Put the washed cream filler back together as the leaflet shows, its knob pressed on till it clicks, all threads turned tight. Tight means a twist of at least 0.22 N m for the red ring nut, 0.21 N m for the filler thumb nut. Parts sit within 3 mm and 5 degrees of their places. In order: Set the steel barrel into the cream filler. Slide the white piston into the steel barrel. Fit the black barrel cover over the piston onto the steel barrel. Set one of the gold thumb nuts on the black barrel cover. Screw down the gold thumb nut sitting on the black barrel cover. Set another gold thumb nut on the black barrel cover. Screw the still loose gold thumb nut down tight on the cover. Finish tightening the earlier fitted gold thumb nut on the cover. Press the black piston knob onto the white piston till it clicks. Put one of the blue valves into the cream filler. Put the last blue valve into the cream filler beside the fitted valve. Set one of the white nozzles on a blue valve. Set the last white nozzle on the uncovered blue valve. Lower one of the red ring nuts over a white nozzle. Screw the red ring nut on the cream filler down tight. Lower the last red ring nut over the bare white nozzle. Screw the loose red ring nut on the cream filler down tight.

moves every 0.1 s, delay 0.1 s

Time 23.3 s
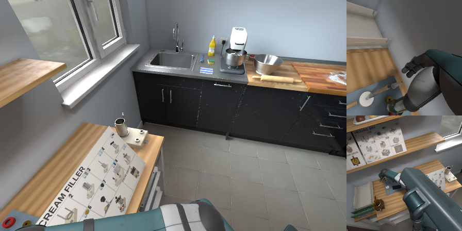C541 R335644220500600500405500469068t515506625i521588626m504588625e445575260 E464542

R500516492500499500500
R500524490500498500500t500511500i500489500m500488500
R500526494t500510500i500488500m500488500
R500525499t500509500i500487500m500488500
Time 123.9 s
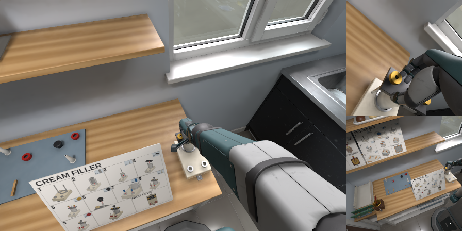C554 R508653340500600500480500598033t515523624i521572625m504569625e530542248 E572554

R483501500500497500500i500499500
R482499496501496500500
R480500501501496500500t507505500i500501500
R485500486500497500500t507507499
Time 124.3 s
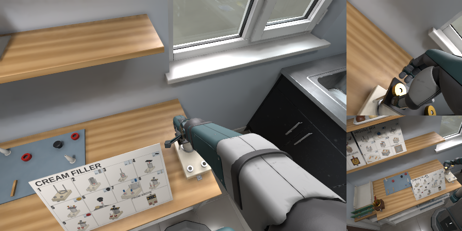C554 R502653340500600500476500597041t511515625i521571625m504571625e528543249 E572554

R495500465500498501500t506511499
R507499474500500500500t502506499
R516499500500503500500t499500500
R527502510499506500500t498498500
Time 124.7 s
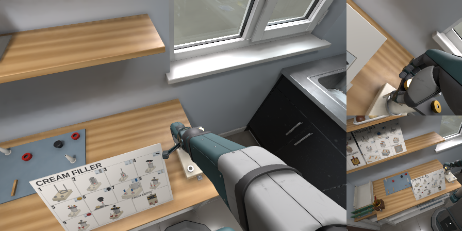C554 R501653332500600501474499597035t518525624i521571625m505578627e529540243 E572554

R533501506500507500500m499492498
R520499515m499493499
R500500528500501500500i499493500m500498500
R486501520499498500500m500501500
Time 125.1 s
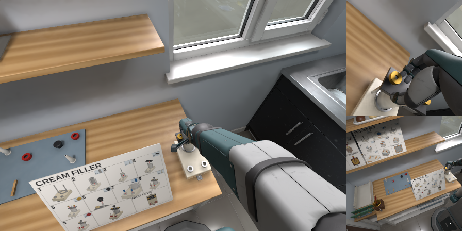C554 R509653338500600501481499598034t516523624i521573625m504570625e531541246 E572554

R483501498500497500500i500499500
R484499487501496500500
R485500490501497500500t506506501
R491501496t503505500
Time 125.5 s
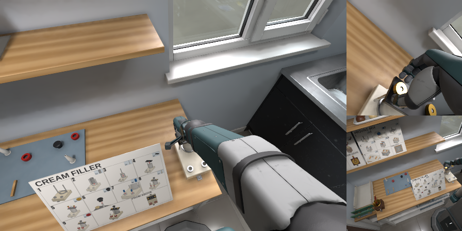C554 R502653338500600500476500597036t514520624i521571625m504571625e529542247 E572554

Rt501502500
R500499498500500500500t500499500
hold
R498500498t499499500
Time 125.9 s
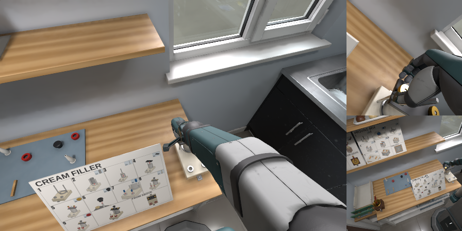C554 R501653337500600500475500597033t516523624i521571625m504571625e528542246 E572554

R496500485500498500500
R496499474
R503498487500500500500
R514500506499503500500m500497500
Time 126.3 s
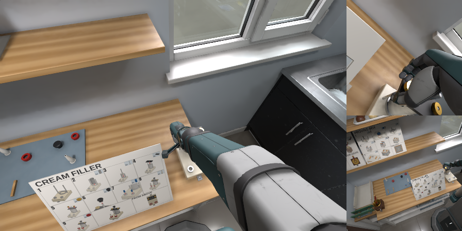C554 R500653331500600501473499596036t515523624i521571625m504576626e528540243 E572554

R527501510499506500500m499494499
R533500506500507500500m499493499
R519500515
R500500528500501500500i499494499m500498500
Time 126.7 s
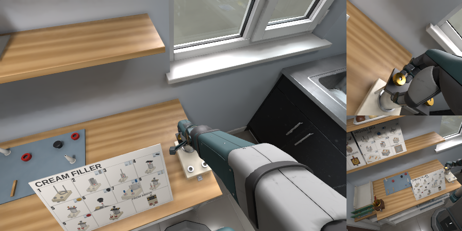C554 R509653334500600500480499598036t515523624i522576626m504571625e531540243 E572554

R487501519500498500500i500496500m500501500
R484500500500497500500i500499500
R482499496501496500500t504505500
R480500501500496500500t507506500i500501500m500501500
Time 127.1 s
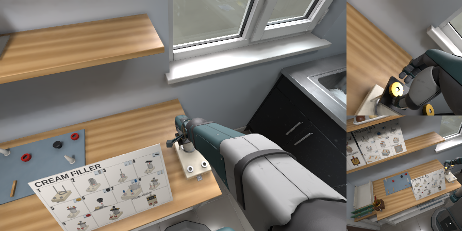C554 R504653339500600500478500597038t510518624i521570625m504571625e529543248 E572554

R485500486500497500500t507508500
R495500465500498500500t505511499
R507499474501500500500t502505499
R516499500500503500500t499500500
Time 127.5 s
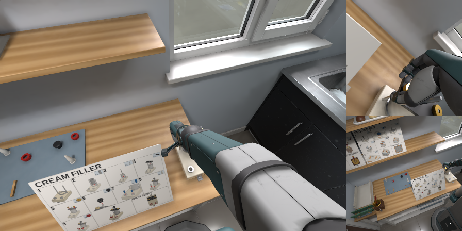C554 R500653331500600500473500596033t517524624i521571625m504574626e528541244 E572554

R527501511499506500500t498498500m499494499
R533501507499507500500m499492498
R519499515t499498500m500494499
R499500528500501500500i499494499m500499500
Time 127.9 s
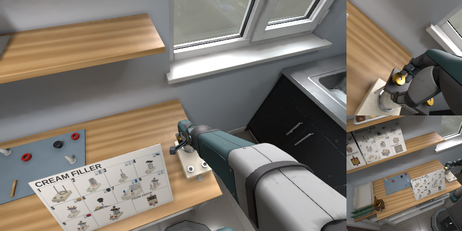C554 R509653334500600500480500598036t516523624i522577626m504571625e531540243 E572554

R486501520500498500500
R484501500500497500500i500499500
R482499496501496500500t504506500m500501500
R480500501501496500500t507507500
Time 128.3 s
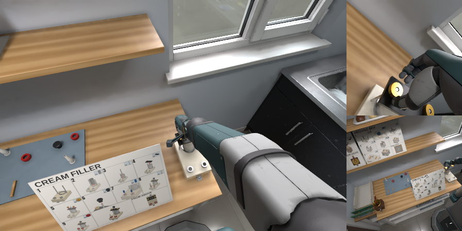C554 R504653339500600500477500597038t510517624i521571625m504571625e529543248 E572554

R486500489t506508500
R497500471500499501500t505511499
R510499476500501500500t501506499
R519499495500503500500t499500500
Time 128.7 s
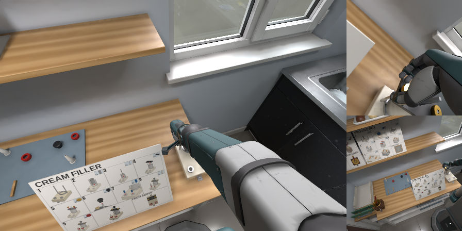C554 R501653333500600500474500597033t517524624i521571625m504573626e528541244 E572554

R524501505499505500500t498498500
R526501504500506500500m499492498
R513500513500503500500t499498500m500494498
R498500525i498493499m500499500
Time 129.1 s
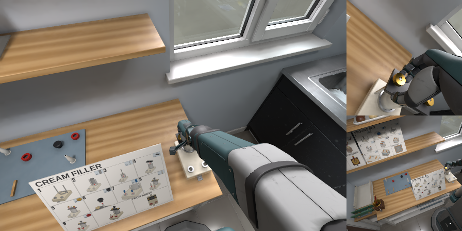C554 R509653334500600501480499598036t516523624i522577626m504571625e531540243 E572554

R488501519500498500500
R487500502500497500500i500499500
R486498491501497500500t503506500m500501500
R486500490501495499500t506507500i500501500
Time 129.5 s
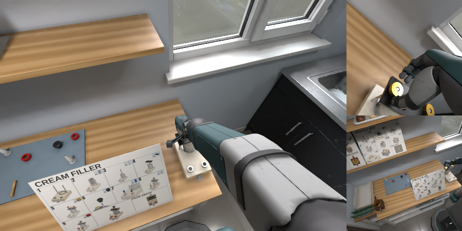C554 R504653339500600500478500597038t512518624i521571625m504571625e529542248 E572554

R493501492504487492500t504507500
R501500492507478485500
R504499494509473481500t499500500
R503500496509474481500t499498500
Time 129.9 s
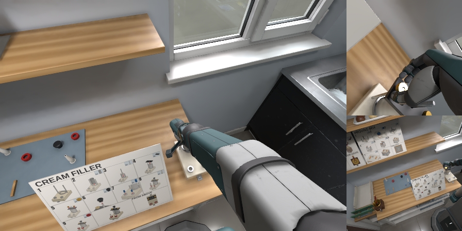C554 R503653336513599508456498590032t516525624i521571625m504571625e528541245 E572554

R502501499506484488500
R501500500502494496500
hold
R500500500500500500500
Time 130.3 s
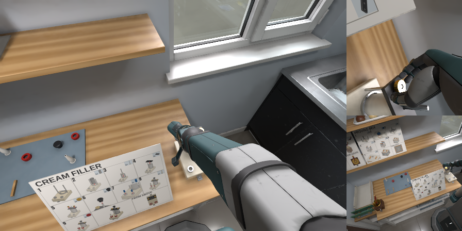C554 R504653336524595519439500579034t515523624i521571625m504571625e528541244 E572554

Rt500505500i500495500m500494500
Ri500489500m500490500
R501500500t500505500m500495500
Rt499500500i500495500m500495500
Rt500506498i500498499m500499499
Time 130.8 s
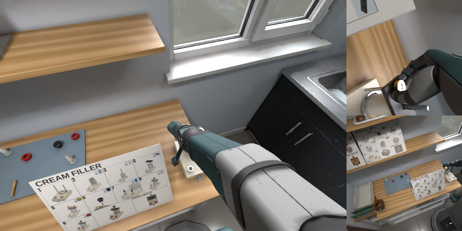C554 R504653336524595519439500579023t516526625i521564626m504564625e528541244 E572554

Rt501518495i500491497m500495498
R501500500499502501500t502527491i500484494m501492497
R502500501495512508500t502528490i499483493m501491496
R503499503491523515500i499482493m501490496
R505499504490529519500
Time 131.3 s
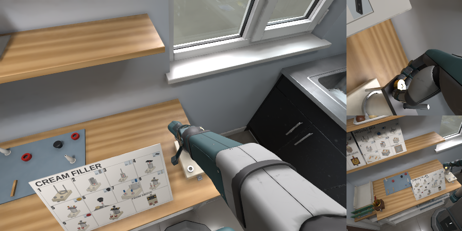C554 R504653336521597515445499583019t515529624i522563625m504564625e528541244 E572554

R506499503492531521500t504526491i499484494m500491497
R506499502495532522500t505525491
R507500501497530521500t505524492i498485495m500492498
R505500500499520514500t506523492i498486495
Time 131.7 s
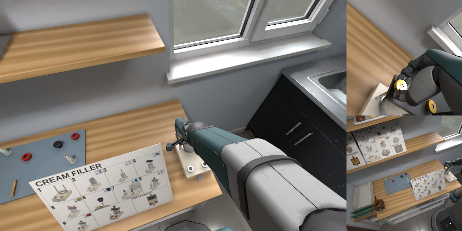C554 R505653336495600500485500599019t513529624i522562625m504563624e530541245 E572554

Rt506522493i498486495m500493498
Rt506521493i499486495
Rt505520494i499487496
Rt504515496i499490497m500495499
